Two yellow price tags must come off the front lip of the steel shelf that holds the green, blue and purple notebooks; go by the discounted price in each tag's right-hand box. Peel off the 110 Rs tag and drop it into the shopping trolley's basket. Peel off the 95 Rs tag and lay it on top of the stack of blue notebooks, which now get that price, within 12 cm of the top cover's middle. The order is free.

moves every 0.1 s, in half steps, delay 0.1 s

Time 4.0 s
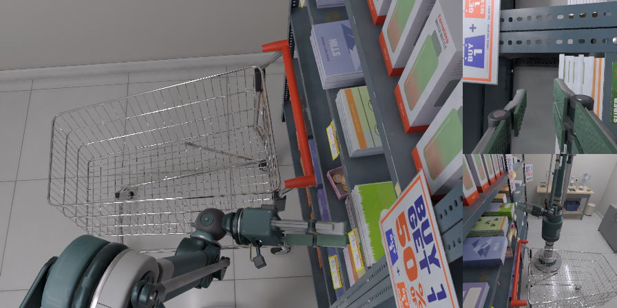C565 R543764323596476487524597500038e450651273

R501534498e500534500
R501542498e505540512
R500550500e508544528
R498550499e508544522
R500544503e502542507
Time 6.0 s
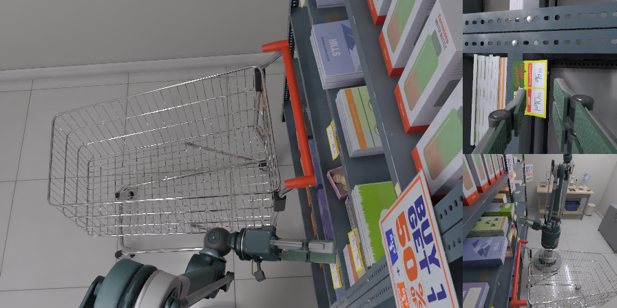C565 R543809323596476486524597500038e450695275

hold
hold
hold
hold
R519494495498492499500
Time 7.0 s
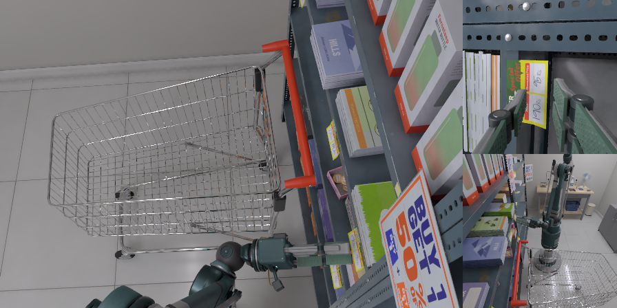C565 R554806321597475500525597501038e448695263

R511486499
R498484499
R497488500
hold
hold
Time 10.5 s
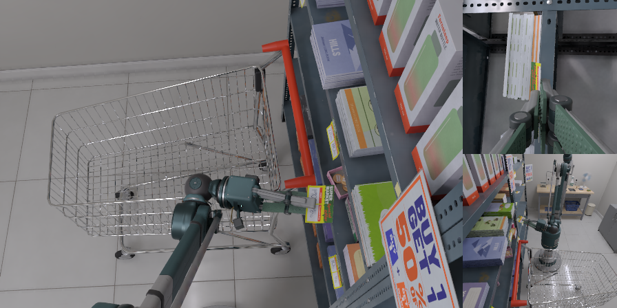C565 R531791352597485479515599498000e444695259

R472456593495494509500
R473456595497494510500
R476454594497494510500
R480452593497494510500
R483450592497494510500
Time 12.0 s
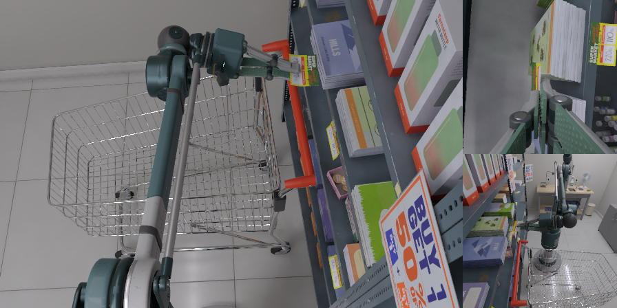C565 R523750429595528489471595492000e445697278

R552470588502490523500
R567486579505490525500
R580502569504490527500
R589518556505490528500
R591530544507492526500
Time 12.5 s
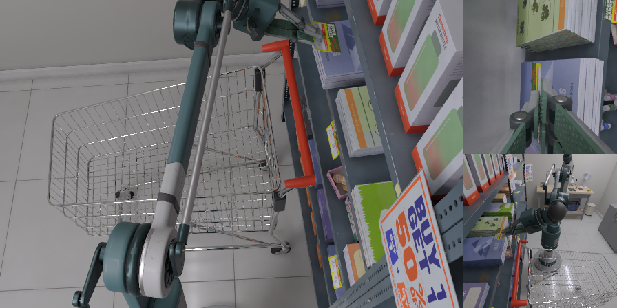C565 R540746450585551494448585491000e449700294

R582534532506494524500
R569534524506494521500
R551530514506496515500
R536528507504496508500
R526528506501498506500
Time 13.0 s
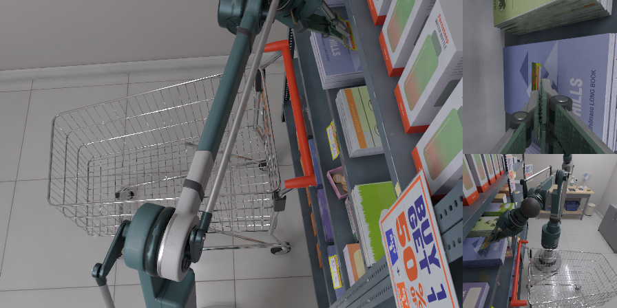C565 R559754457574567499433574492000e457703302

R523526504501500506500
R523524504499500507500
R522522502499500507500
R512514502
R503504500502500501510
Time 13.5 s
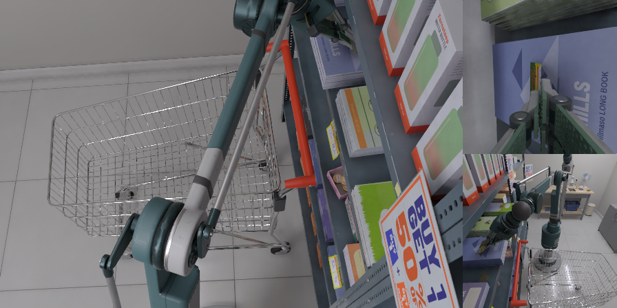C565 R565761458570571499429570492000e460704305

R500500500500500500507
R503500500500500500500
R500500500
hold
hold
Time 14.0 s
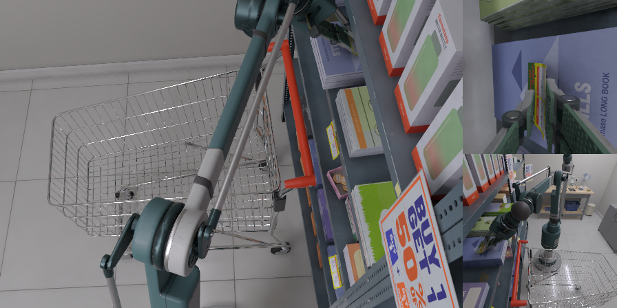C565 R565761458570571499429570492013e460704305

hold
hold
R481498497
R464498496500500500525
R455494494
R455492494500498497500
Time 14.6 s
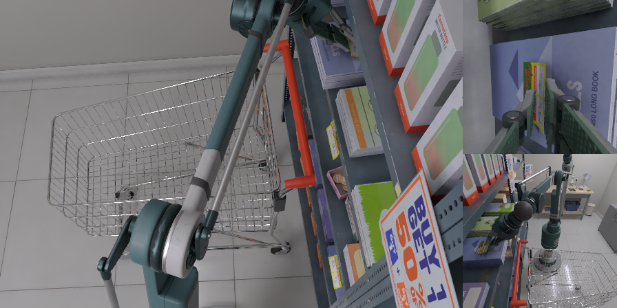C565 R561761457570571499429570492013e459704304

R444478492501500493500
R437468492500502487500
R425464484501502480500
R420472475501504474500
R425498456499508470500
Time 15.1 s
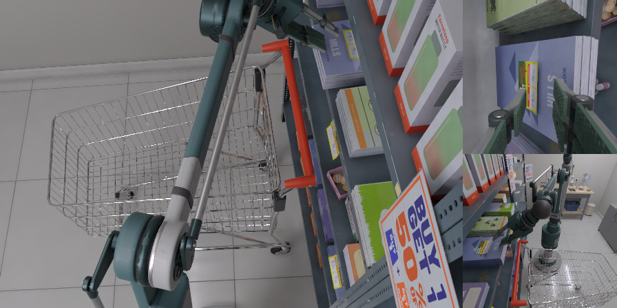C565 R544754455577564500437577493038e453701296

R438526443497510469500
R452546436496512468500
R462560437497514469500
R477570437499514470500
R491574435497512472500
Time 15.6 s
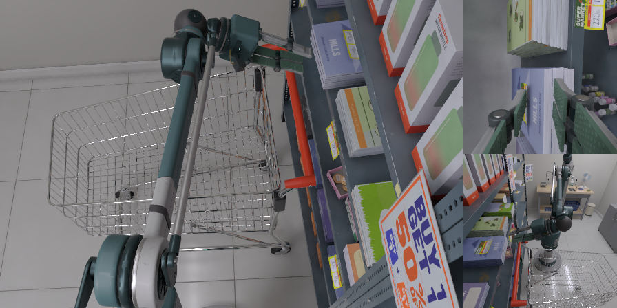C565 R528762440593537494463593496038e446698288

R504578439499510473500
R508578437501510474500
R516578438502508476500
R518576437501508477500
R521574434502506478500
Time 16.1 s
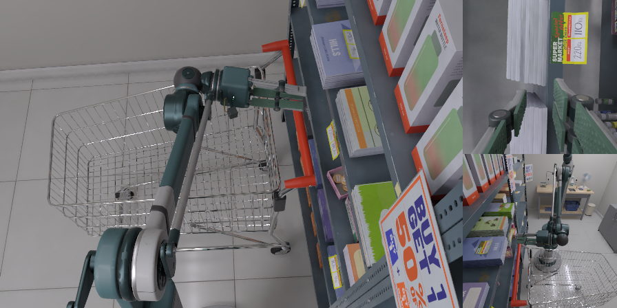C565 R528782422599508488491600499038e446700293

R521574437502504478500
R523570438502504478500
R522564443503504481500
R518548453503502487500
R511532468502502494500
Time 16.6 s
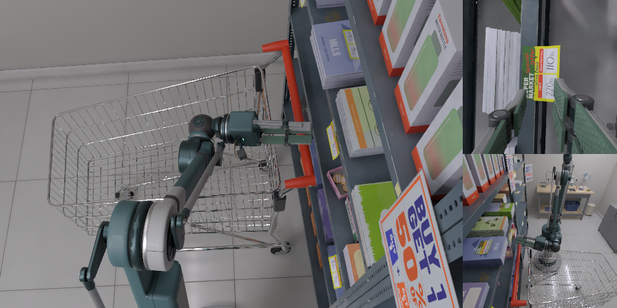C565 R533801405598485487516599500038e449704307

R507518482501504498500
hold
hold
hold
R522498495500496503500
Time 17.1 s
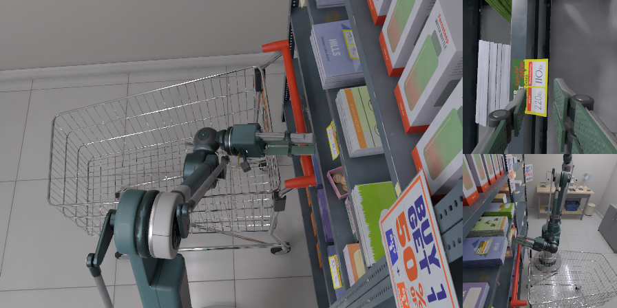C565 R535805400597480487520598501038e450706311

R542494491500492503500
R547494490499492502500
R541494495499494502500
R535492495499494502500
R524488496
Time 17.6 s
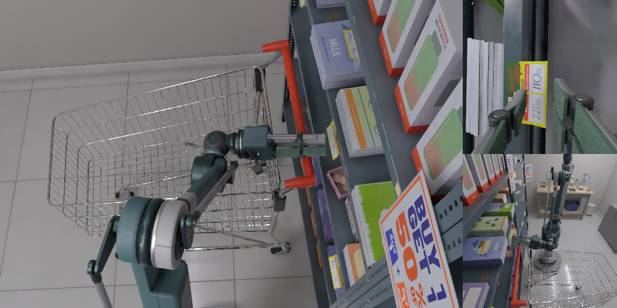C565 R544804399598482491518598502038e453704306

R511484499
R500482500
hold
R500496500
hold
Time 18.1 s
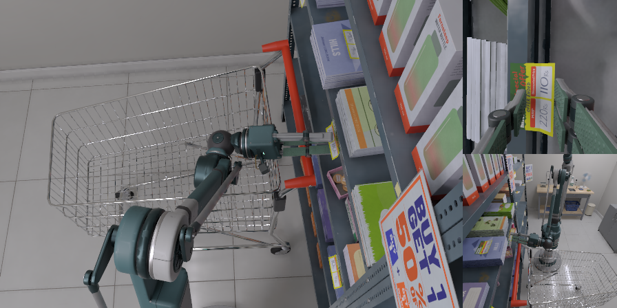C565 R547801398598483493517598502038e453702301

R500498500498500499462
hold
hold
hold
hold
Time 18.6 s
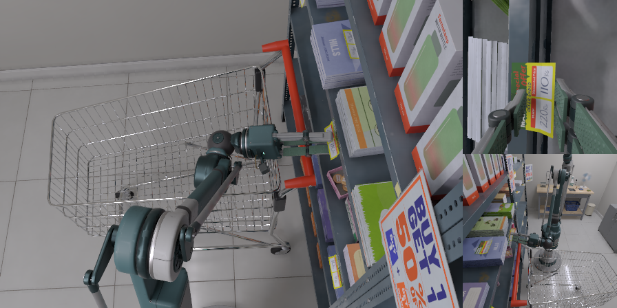C565 R547800398598482493518598501038e453702301

hold
hold
R503502500500500500500
R497500500
R487498500499504502500
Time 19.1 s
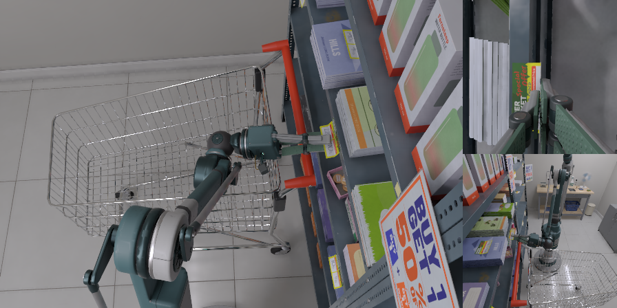C565 R547800398598482493519598502000e453702302

R479498501
R473496501502504501500
R469496503502506501500
R461498506500510500500
R458500509501512498500
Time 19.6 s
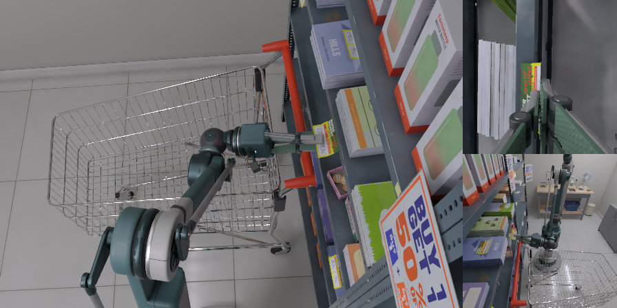C565 R540799399598483490518598502000e451702301

R461500509503512500500
R472500508
R488500505500504500500
hold
hold
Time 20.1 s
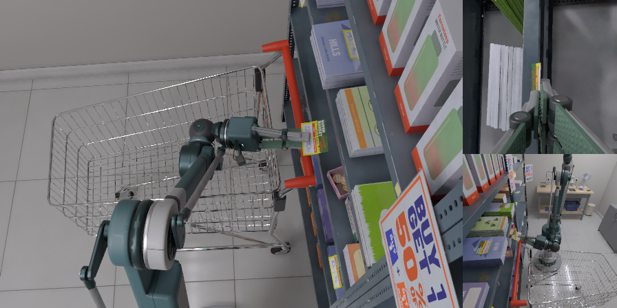C565 R532799401597483483518598502000e449704306

hold
R479512506501498506500
R456524513500496513500
R434534520499492520500
R424540525499490526500
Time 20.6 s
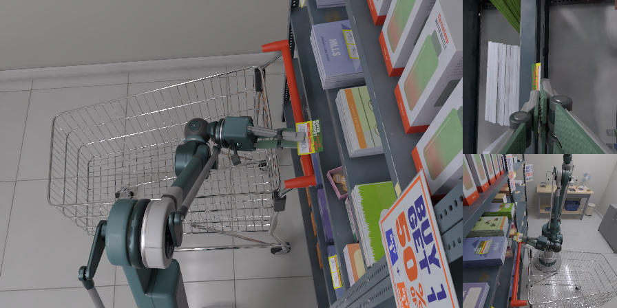C565 R527802402598487484514599502000e447704306

R418546530500490528500
R418550530498490530500
R418554530497490531500
R420558530499490533500
R423562530499490533500
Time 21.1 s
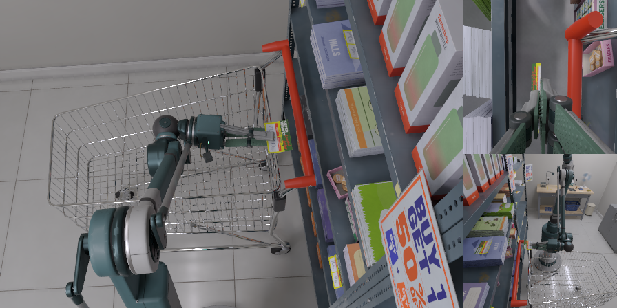C565 R505815410599510493490599500000e440702302

R426564529499490533500
R428566531499492536500
R429570529499492536500
R434576529499492536500
R439580530499494536500
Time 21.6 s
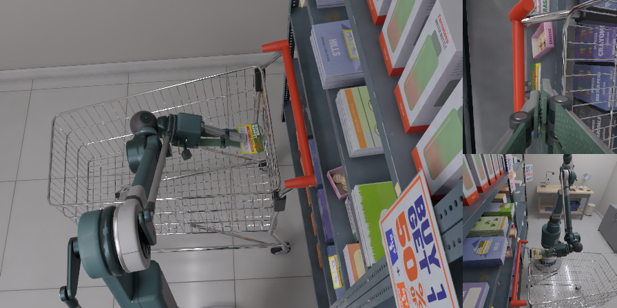C565 R484833418593537500463593497000e435703303

R442582529499494536500
R446584528500494534500
R451586527500496534500
R451588527499496533500
R453590526499498533500
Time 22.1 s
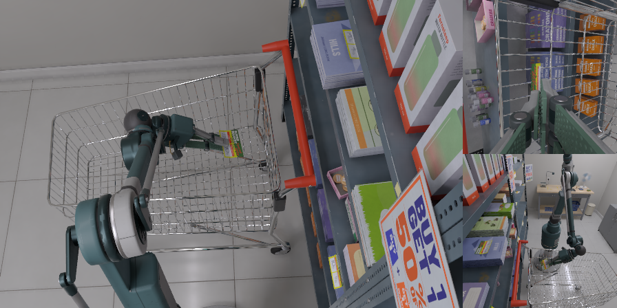C565 R468856426579561504439579494000e432706311

R454590527499498533500
R454588527499498533500
R454586524500498531500
R457584524498498530500
R460580524498498527500
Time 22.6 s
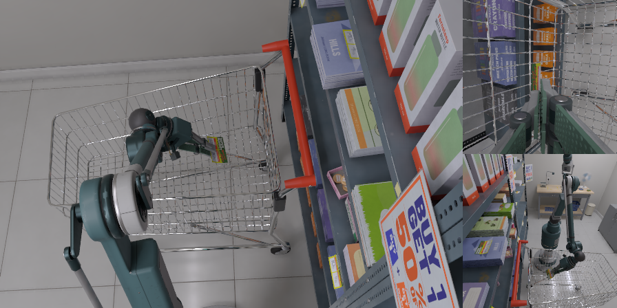C565 R455881432561579505421561492000e431712323

R466562519499500523500
R477540512500500516500
R491520505
R499506502501500506500
R500500500
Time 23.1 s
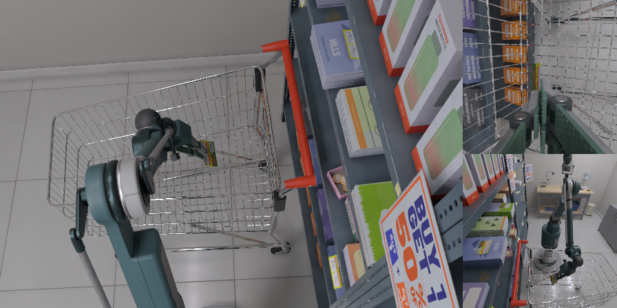C565 R448895437548588504413548491000e430717332

hold
R500500500501500498539
hold
hold
hold
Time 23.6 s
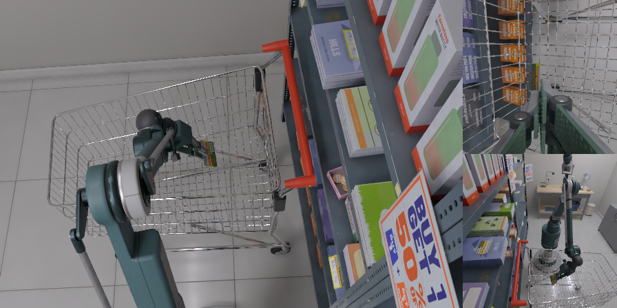C565 R448895437547588505412547492000e431716332

hold
hold
hold
hold
R500496500500500500540
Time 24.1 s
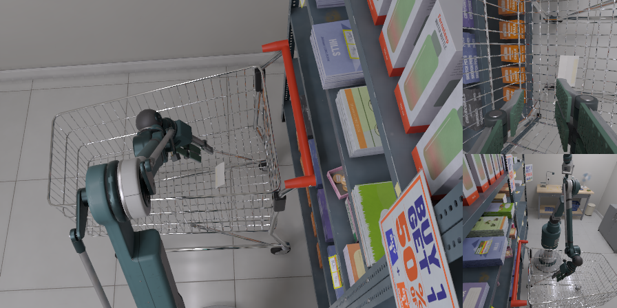C565 R448895437547588505412547492045e430716332

R500476503500500500540
R501454506500500500540
R499432504500500500522
R501416506500498500500
R500406503
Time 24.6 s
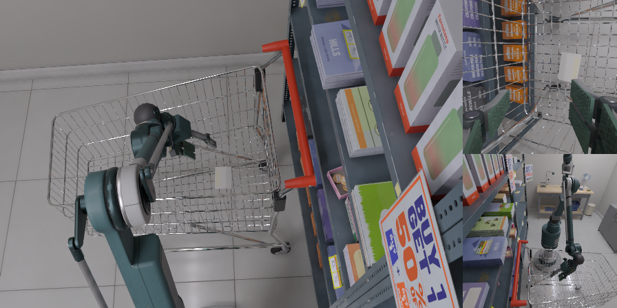C565 R448886438547588504412547492085e432713325

R500404503
R502402501
R502404501
R501404498
R500404497
